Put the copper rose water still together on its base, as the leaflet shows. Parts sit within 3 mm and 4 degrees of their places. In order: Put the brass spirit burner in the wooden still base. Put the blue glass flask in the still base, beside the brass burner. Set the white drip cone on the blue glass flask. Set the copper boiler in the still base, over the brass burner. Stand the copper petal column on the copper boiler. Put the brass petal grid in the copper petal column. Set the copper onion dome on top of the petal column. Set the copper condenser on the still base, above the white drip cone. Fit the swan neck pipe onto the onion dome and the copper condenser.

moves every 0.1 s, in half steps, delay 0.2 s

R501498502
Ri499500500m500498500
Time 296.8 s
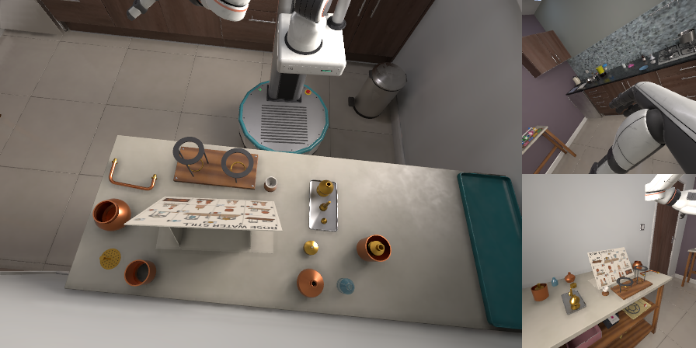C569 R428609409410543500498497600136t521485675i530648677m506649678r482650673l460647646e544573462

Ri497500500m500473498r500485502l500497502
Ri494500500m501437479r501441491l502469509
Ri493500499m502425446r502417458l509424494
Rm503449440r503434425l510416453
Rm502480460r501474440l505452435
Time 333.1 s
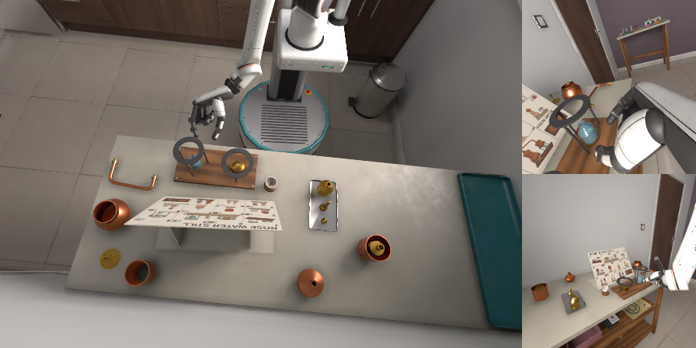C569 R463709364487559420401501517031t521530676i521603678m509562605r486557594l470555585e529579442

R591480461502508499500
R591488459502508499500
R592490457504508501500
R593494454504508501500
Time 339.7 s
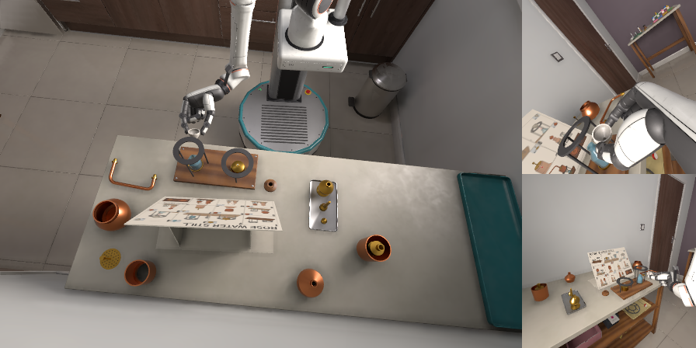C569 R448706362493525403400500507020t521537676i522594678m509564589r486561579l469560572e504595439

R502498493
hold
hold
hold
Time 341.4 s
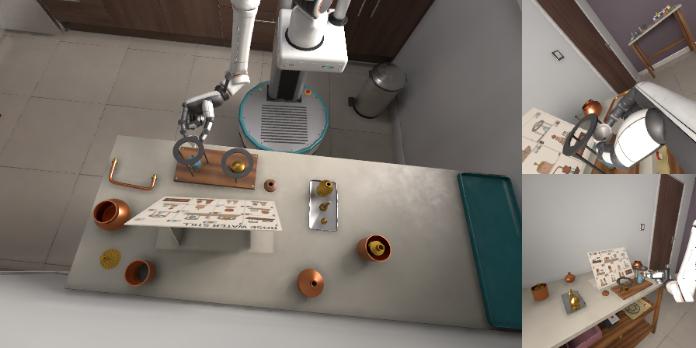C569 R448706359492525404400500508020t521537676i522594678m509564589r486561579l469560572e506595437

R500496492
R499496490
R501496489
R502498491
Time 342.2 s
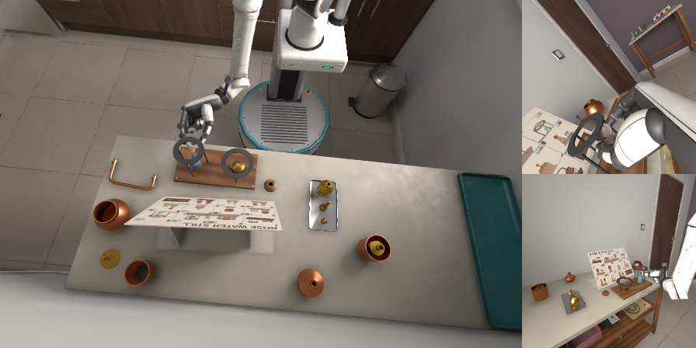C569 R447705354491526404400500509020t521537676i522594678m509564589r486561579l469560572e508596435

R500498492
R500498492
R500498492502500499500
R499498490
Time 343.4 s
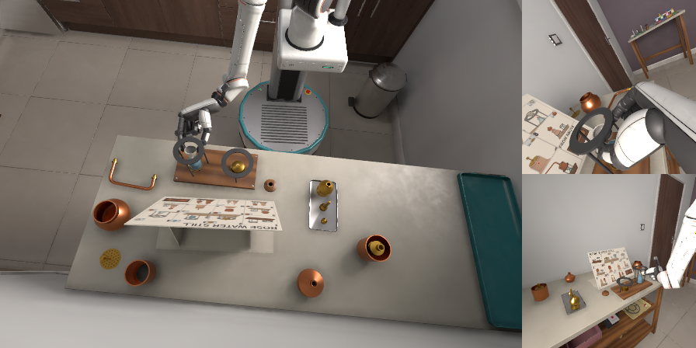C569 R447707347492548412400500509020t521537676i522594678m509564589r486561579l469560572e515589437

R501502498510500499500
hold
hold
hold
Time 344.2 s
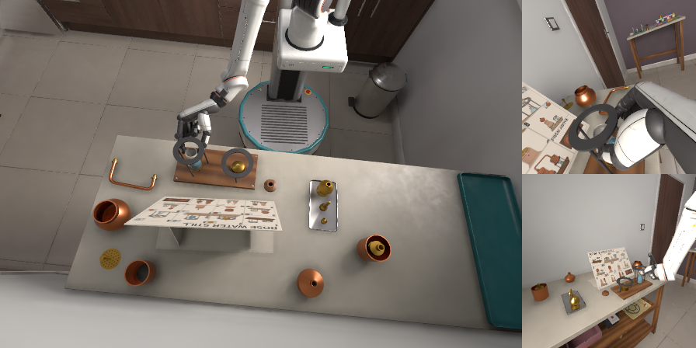C569 R447708347493555417400500509021t521537676i522594678m509564589r486561579l469560572e517587437

Rt500498500i500502500
Rt500498500i500503500
Rt500498500i500503500m500500501r500500501l500500501
Rt500499500i500503500m500499507r500499502l500499502
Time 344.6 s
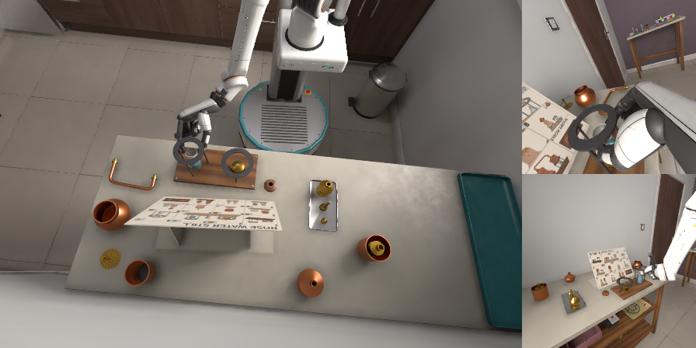C569 R447708347493555417400500509024t521534677i521596678m509564589r486561579l469560572e517587437

Rm500498509r500495505l501497507
Rr500496505
Rl501498503
Rm500500501r500500502l501500501
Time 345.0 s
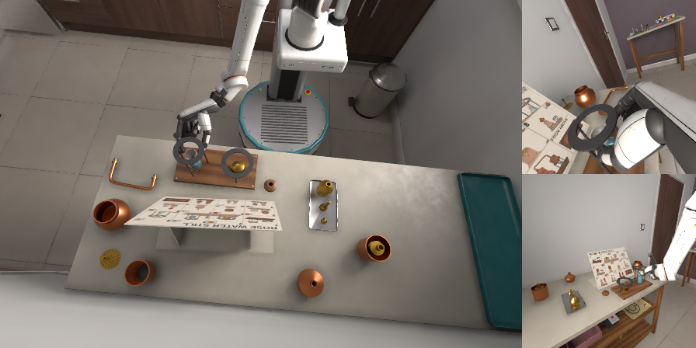C569 R447708347493555417400500509026t521534676i522600678m509562598r486557585l469557578e517587437

Rr500501502
hold
hold
R502498524r500501501
R505498548t500499500
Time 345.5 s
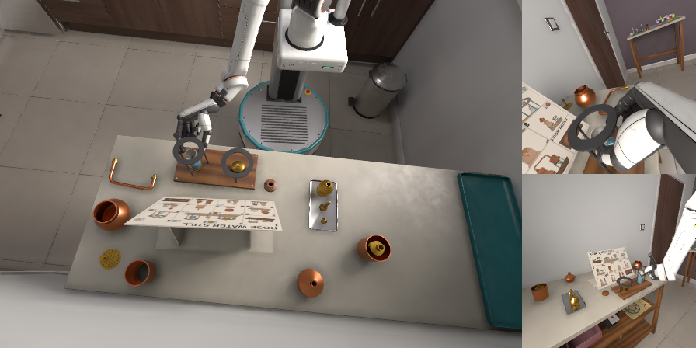C569 R447708347493555417400500509026t521534676i522600678m509562599r486557587l470557579e517587437

R507496564m500500502r500500502l500499502
R510494568m500500503r500500503l500500502
R529484561504504501500m500500503l500500502
R549472545513508503500m500500503r499500503l500500502
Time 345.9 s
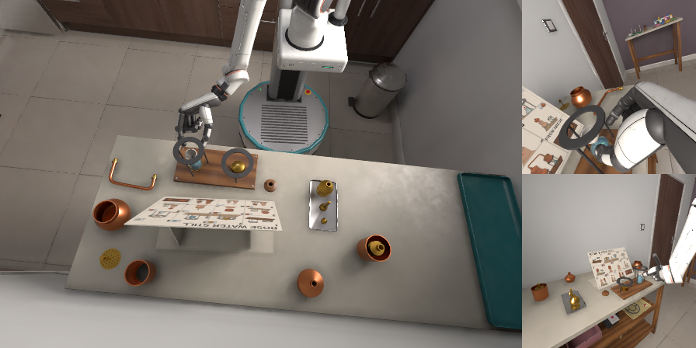C569 R448708357492555417400499509027t521533676i522600678m509562600r486558589l469556580e517584443

R561460519518510504500m499500503r499500503l500500502
R562458494518510504500m499500503l501500502
R560460478517508502500r500499502
R558462468516504500500l501499501
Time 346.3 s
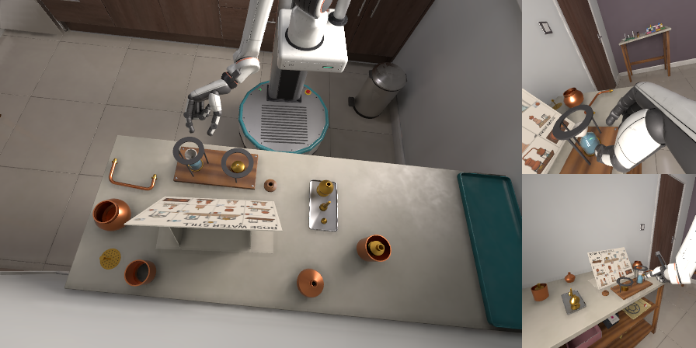C569 R457702365486562423401496515027t521533676i522600678m509561604r486558593l469556583e531574449

R552464461514502498500
R548464454514500498500
R544466449514498496500
R540466448514496496500
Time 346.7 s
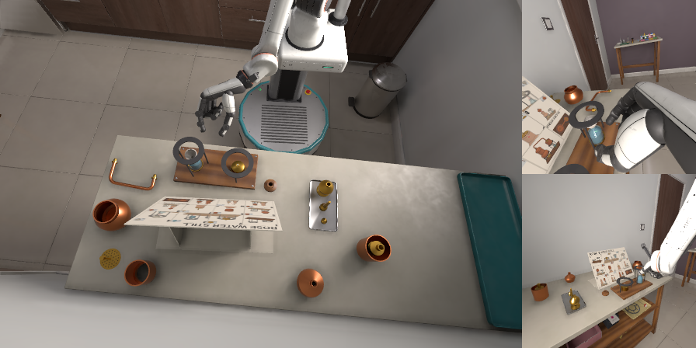C569 R469694359483570431402494518027t521533676i522600678m508561605r486557594l470555584e542570453

R537466447514496496500
R537468447512496497500
R537468447511494495500
R535468445513492494500
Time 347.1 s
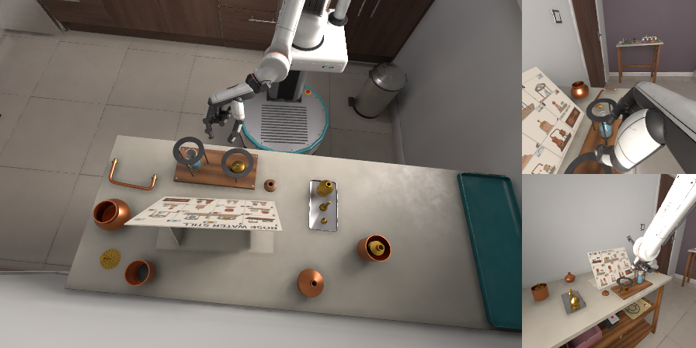C569 R478687347485578439401494516027t521533676i522600678m508561605r486557594l470555584e546570453

R535466445512492493500
R535468445512492493500
R529472455511494493500
R522480467509494494500
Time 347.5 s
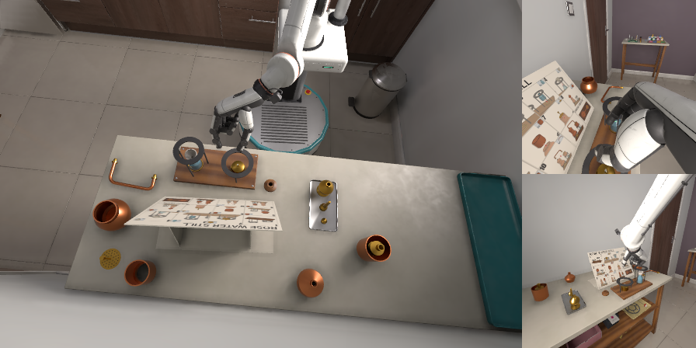C569 R485681336491583446401497512027t521533676i522600678m508561605r486557594l470555584e548570451

R512490484505496497500
R503496497
hold
hold
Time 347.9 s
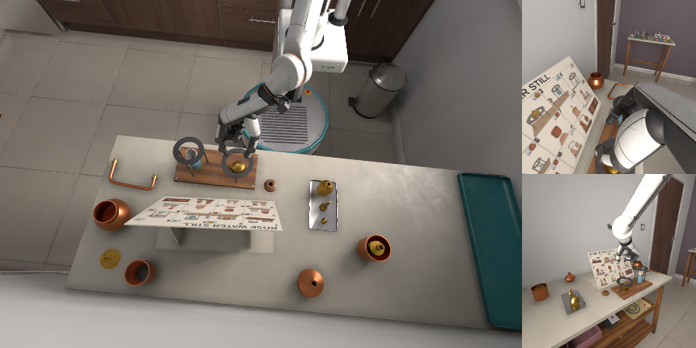C569 R490678330495587451400500508027t521533676i522600678m508561605r486557594l470555584e548571449

hold
hold
R499498502
R497498503
hold
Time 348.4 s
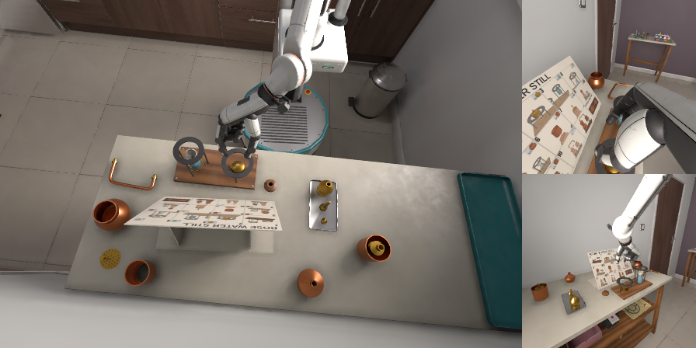C569 R490678330496587450400500508027t521533676i522600678m508561605r486557594l470555584e548571449

hold
hold
Rt500499501i500502501m500501502
Rt500489502i501514502m499502516
Rt500474503i502529502m498514545
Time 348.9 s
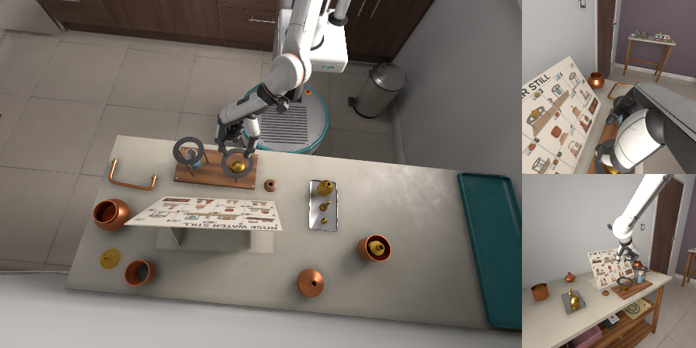C569 R489678330496587450400500508028t521532677i522601679m509561605r486557594l470555584e548571449

Rt500460499i506537499m498553565
Rt501469497i507526497m499581550
Rt500479496i509517497m503568522
Ri506507498m503534502
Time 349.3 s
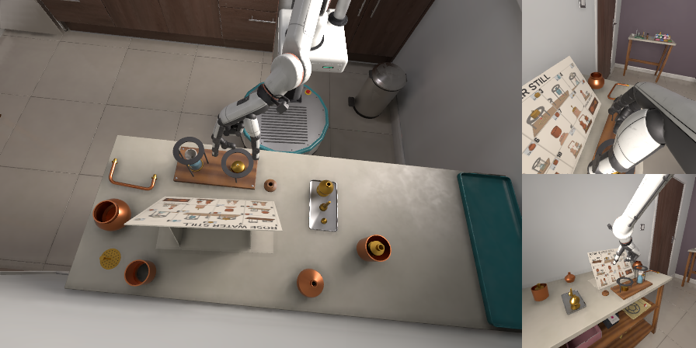C569 R489678330496587450400500508123t521491677i529641679m506630678r486557594l470555584e548571449

Rm502510499
hold
hold
hold
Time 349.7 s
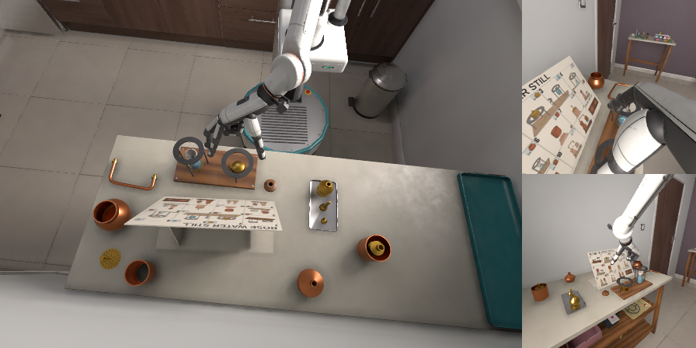C569 R489678330496587450400500508136t521484675i533646678m509649678r486557594l470555584e548571449

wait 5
B501496500
B504488500
B507478500
B509470500
B511462500
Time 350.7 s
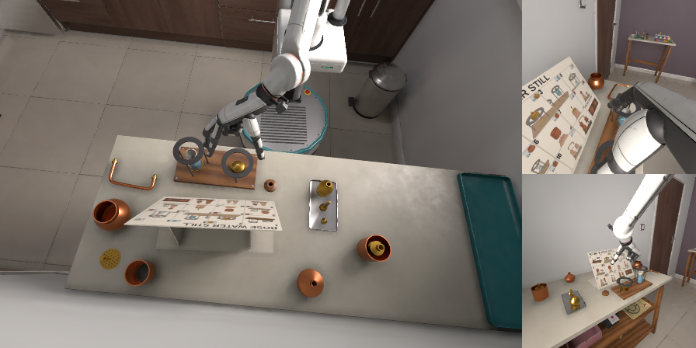C569 R485678329495587450400499508136t521484675i533646678m509649678r486557594l470555584e543571448

B513455500
B515449500
B517444500
B518440500
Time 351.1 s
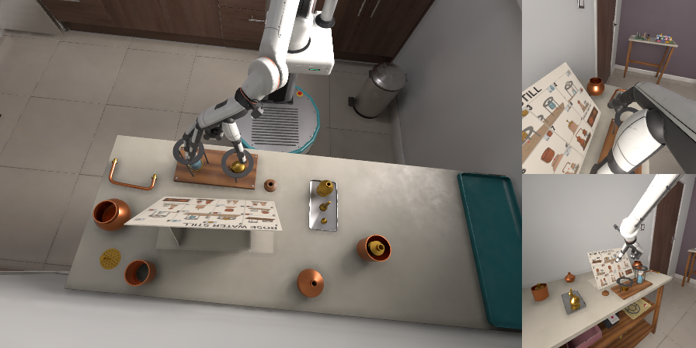C569 R465678324495587450400499508136t521484675i533646678m509649678r486557594l470555584e524571442

B519437500
R499498502 B520434500
B520434500
B519434500
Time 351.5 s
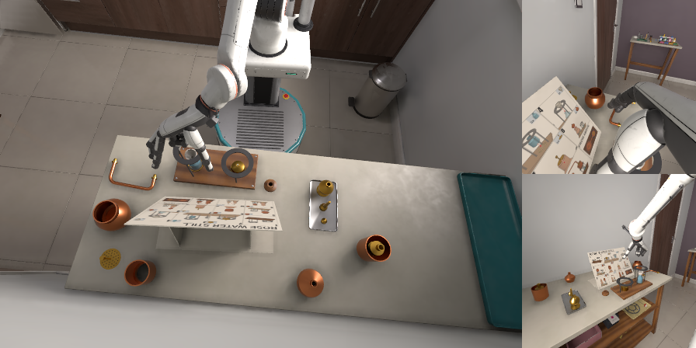C569 R441678317495587450400500508136t521484675i533646678m509649678r486557594l470555584e496571435

B519436500
B518438500
B517442500
B516448500
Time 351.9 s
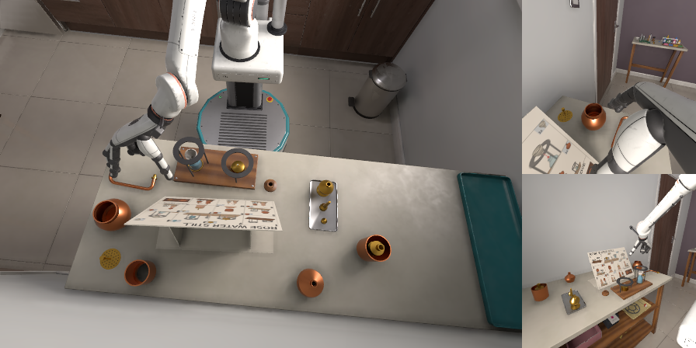C569 R412678309496587450400500508136t521484675i533646678m509649678r486557594l470555584e468571427

B514454500
B512461500
B510468500
B507475500
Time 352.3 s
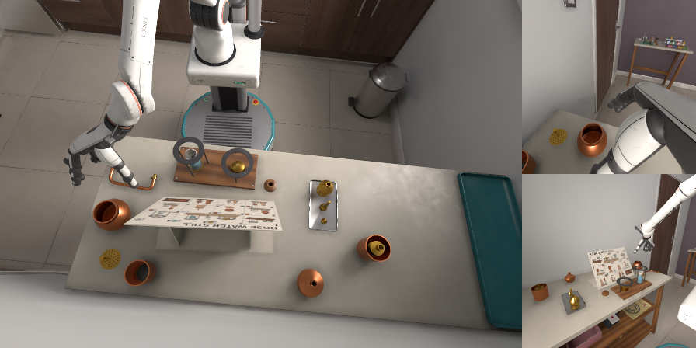C569 R388678303496587450400500508136t521484675i533646678m509649678r486557594l470555584e447571421

B505483500
hold
hold
hold
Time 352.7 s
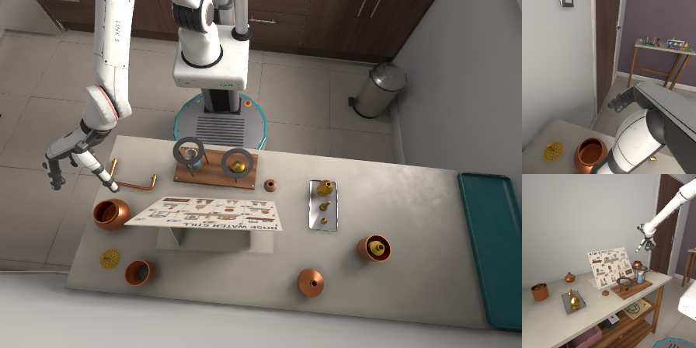C569 R380678301496587450400500508136t521484675i533646678m509649678r486557594l470555584e439571419

hold
hold
hold
hold
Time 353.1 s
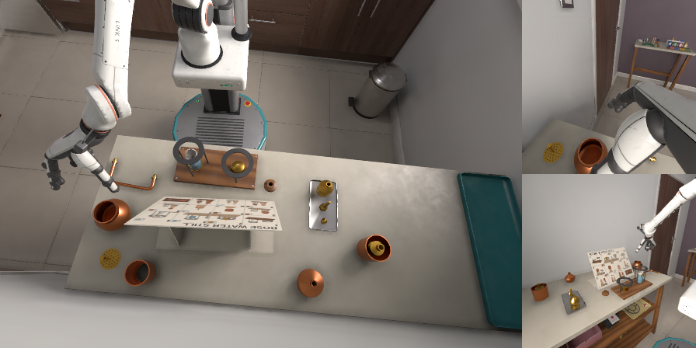C569 R381678301496587450400500508136t521484675i533646678m509649678r486557594l470555584e439571419

hold
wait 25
R502520501500504500500t500507502i500498500m500497500
R504544501500508500500i500496500m500495500
R506570498502512499500m500495500
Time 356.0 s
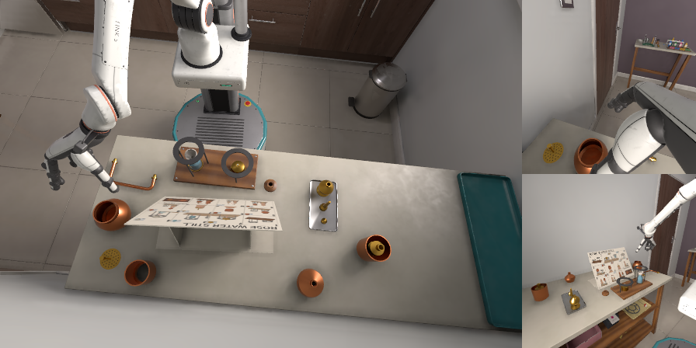C569 R381681301495587451401500510135t521488676i533641679m509647678r486557594l470555584e439571418

R508584498500514500500t500503500i501506498m500499500r500500499
R508592498500516500500t500506501i501506498m500499500r500501497l500501498
R508586500498514501500t500499500i501505498m500498500r500501500l500500501
R506562500498510501500t500501500i500507498m500497500r500500501l500500501
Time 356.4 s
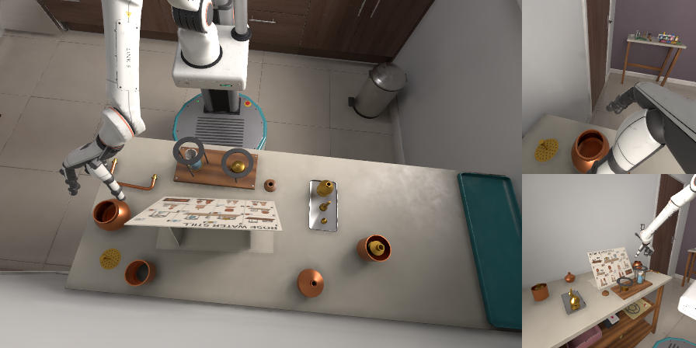C569 R382700300490587452402500521125t521494677i533637680m509644678r486557592l470556583e438578406

R505540503498508501500t500497499m500499500
R502518501t500499500i500509498m500499501
Rt500503501i500503499m500498500r500500498l501500499
R501498502t500499500i500499499m500501500r500500499l501500500
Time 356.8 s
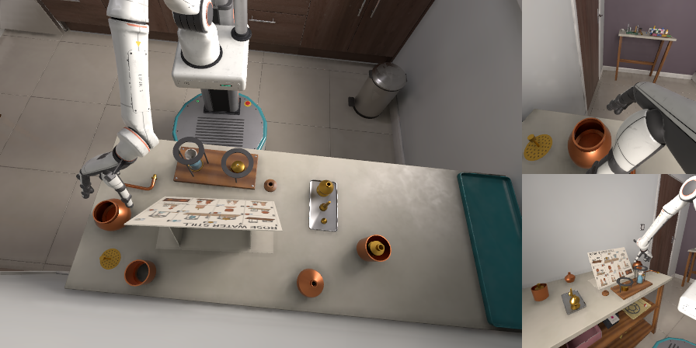C569 R383708300487586451403500526130t521491677i533643679m509642678r486557594l469555585e438583399

Rm500501500r500500501
Rt500497499r500500501
hold
hold
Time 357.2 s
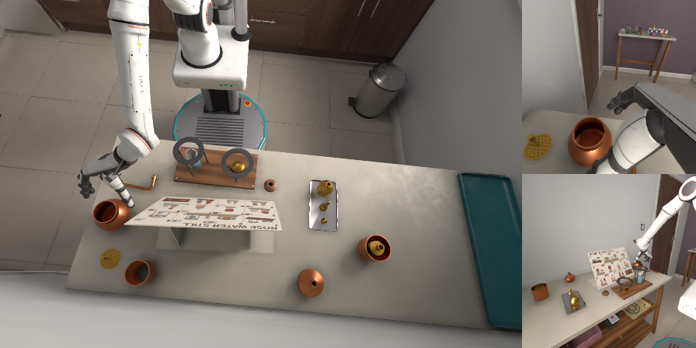C569 R383708300487586451403500525130t521491677i533642678m509642678r486557594l470555585e438583399

hold
hold
R496518486
R492538469
R489550459502500501500
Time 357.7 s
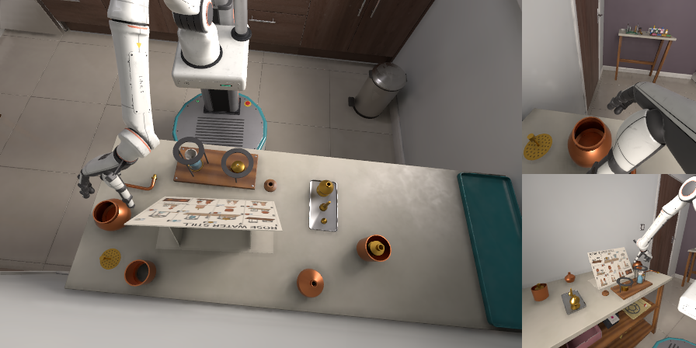C569 R382711297487587451403500525130t521491677i533642678m509642678r486557594l470555585e438584397

R490548461t500503500i500497500m500498500
R493542475t500505500i500495500m500496500
R497534488i501495500m500496500
R499516496t500504500i501495500m500496500
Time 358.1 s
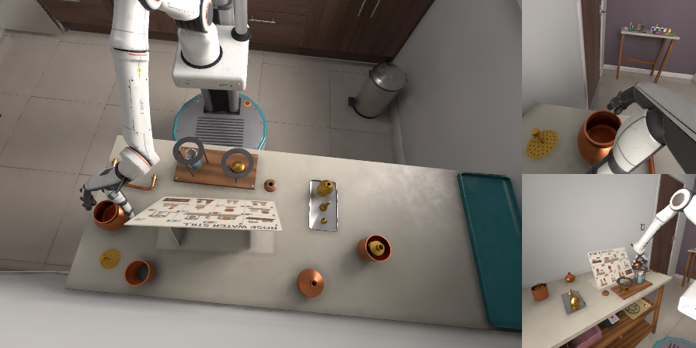C569 R380720290487587453403499525124t521494677i533638678m509640678r486557594l470555585e436593388

R500504500t500504500i500495500m500495500
Rt500504500i500495500
Rt500504500i499500500m500495500
Rt500504500i500502500m500495500
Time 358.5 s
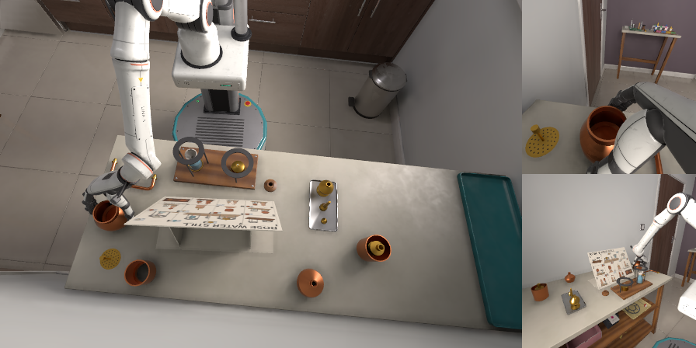C569 R380723290487587452403499525113t521499677i534633678m509635678r486557594l470555585e435595386

Rt500504500m500501500
Rt500499500m500501500
Rt500506501i500495501m500496500r500500498l500500499
Rt501514501i500491501m500491500r500500496l500500496
Rt501520500i499489501m500489499r500500496l501500496
Rr500500496l501501496
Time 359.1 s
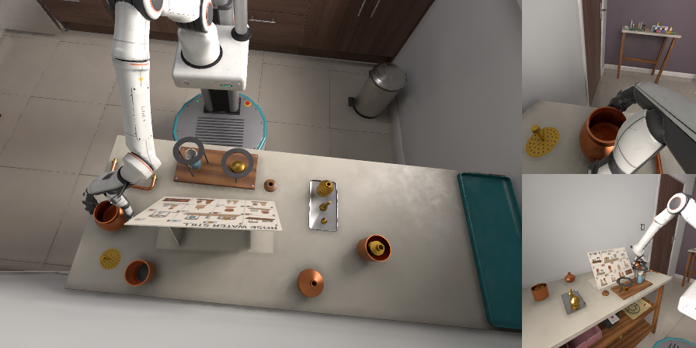C569 R380723290487587452403499525107t521504677i534631678m509633678r486557592l470555583e436595386

Rt500520500m500489499r500500496l501501496
Rr500501496
Rr500501496l500501497
Rr500501496l500501497
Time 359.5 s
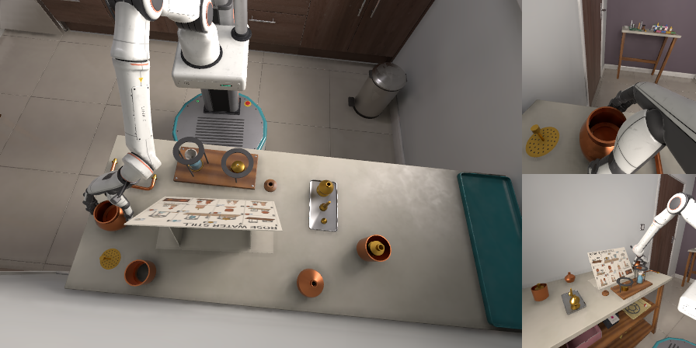C569 R380723290487587452403499525106t521504677i534631678m509632678r486557587l470556578e436595386

R501494502
R501476502r499501497l500501497
R503452503
R513426511t502519500r500502498l500501498
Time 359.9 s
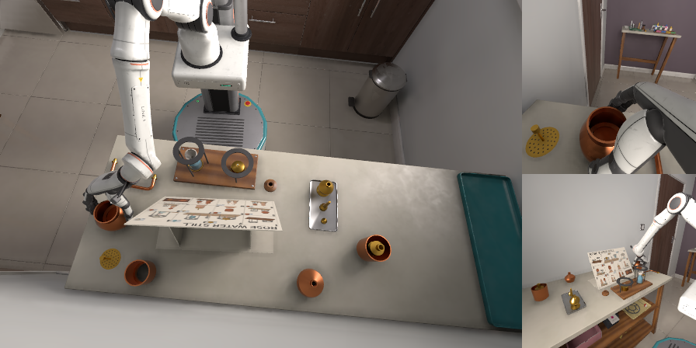C569 R380721290487587452403499525105t520504677i533631678m509632678r486558582l470558574e436594387

R527416522500498500500
R545416536500494500500r500502498l500501499
R558424549500492500500
R570432554500492500500
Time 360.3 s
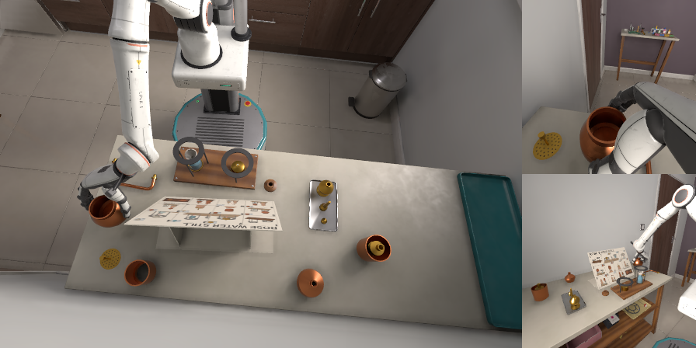C569 R384707293487587452403499524105t521504677i533631678m509632678r486560580l469559572e440583398

R574438553502492499500
R580446551502492499500
R585450546502490499500
R589454540501488498500
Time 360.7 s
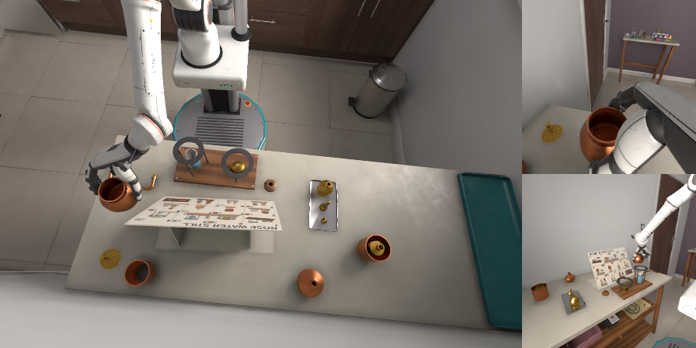C569 R402692305490586451402499518106t521504677i533631678m509632678r486561579l469560572e446573414

R595456537501486498500
R596462534501486498500
R598466532501486498500
R599472531501486498500
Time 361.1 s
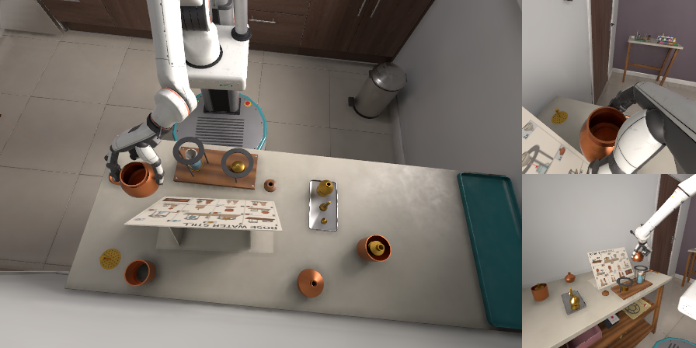C569 R423683313495587450400499509105t521504677i533631678m509632678r486561579l469560572e451568428

R602476533501484498500
R600482535501484498500
R599490538499484498500
R600496540499482498500
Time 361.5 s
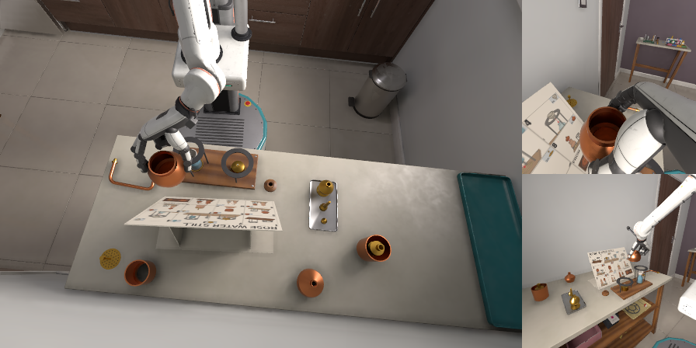C569 R445678320500587450400499499105t521504677i533631678m509632678r486561579l469560572e453566437

R600500540501482498500
R600508540501482498500
R596516541501482498500
R590530542501484498500
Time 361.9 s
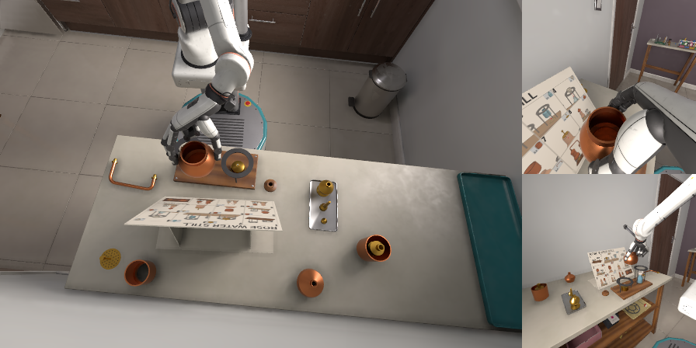C569 R465678328505586450401499488105t521504677i533631678m509632678r486561579l469560572e454565442

R584544542501484498500
R567562534501486498500
R546570525501490498500
R524564514
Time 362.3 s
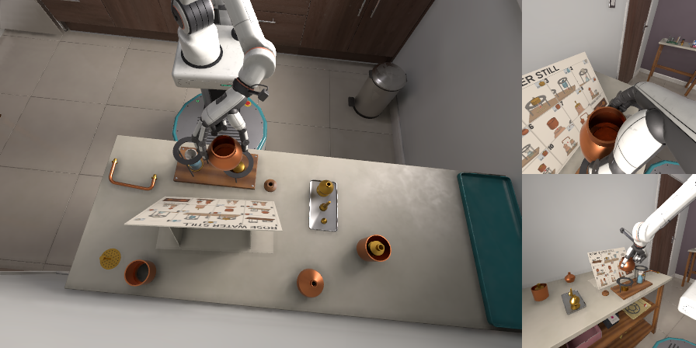C569 R485689337511587451403499476105t521504677i533631678m509632678r486561579l469560572e460566438

R505544505
R499522502
hold
hold
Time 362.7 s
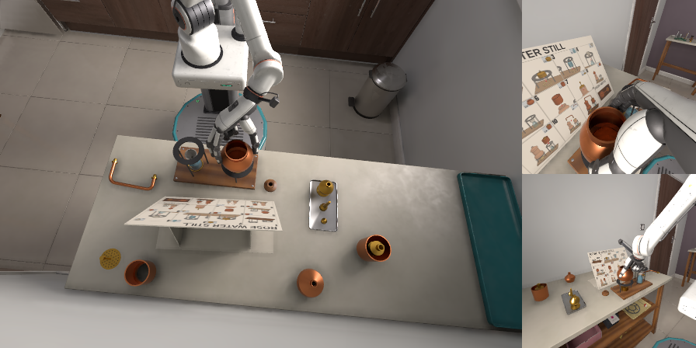C569 R489699339513587452403500474105t521504677i533631678m509632678r486561579l469560572e466568433

hold
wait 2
R496496501
hold
hold
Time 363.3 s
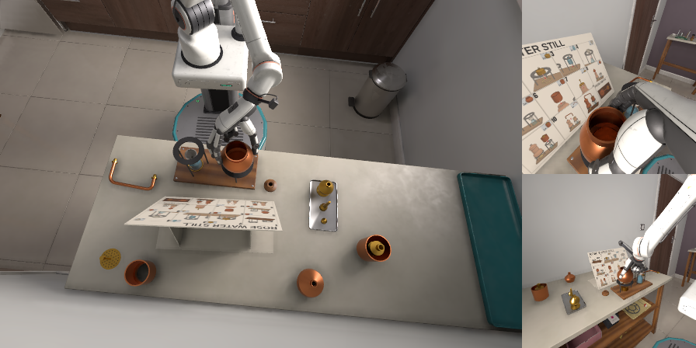C569 R489699339513587452403500474105t521504677i533631679m509632678r486561579l469560572e466568433

hold
R498498501
R496504501498498501500
R496506501t503520501r499501500
R496506501
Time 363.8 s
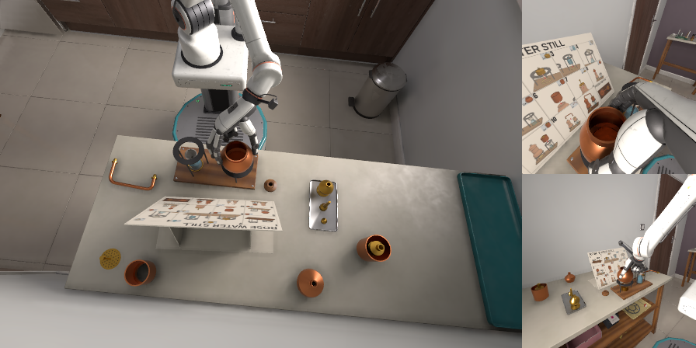C569 R489700339513587452404500473105t521504677i533631678m509632678r486561579l469560572e466568432

R498506501
R498506501
R498506501
R499506502
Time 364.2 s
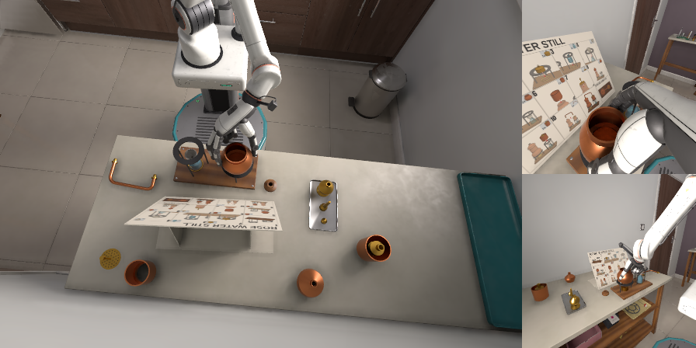C569 R489702338513587452404500473105t522504677i533631678m509632678r485561579l469560572e468569431

R499506502t501519500
R498506501
R498504501
hold
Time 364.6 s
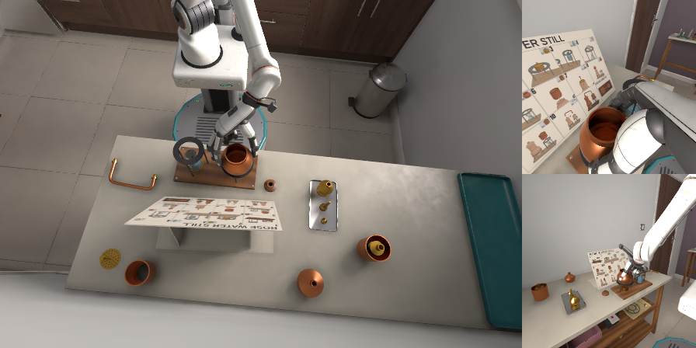C569 R489704338513586452404500473106t521504677i533630678m509632678r485561579l469560572e469570429

hold
R496500501499500498500
hold
hold
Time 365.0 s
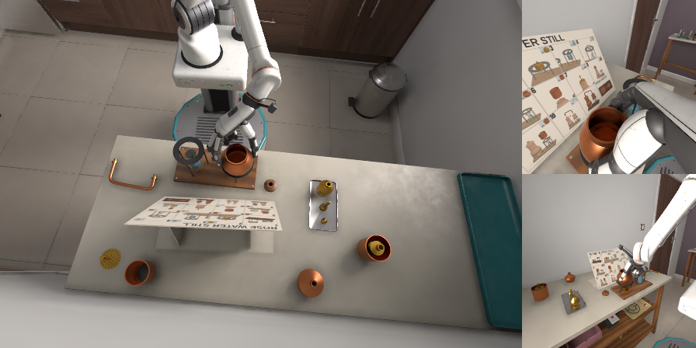C569 R489705338513586451404500473106t521504677i533630678m509631678r485561579l469560572e469570429

R498496501500500500500
hold
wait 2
R498500501t500512500i500495500m500494500
Rt500502500i500499500m500499500
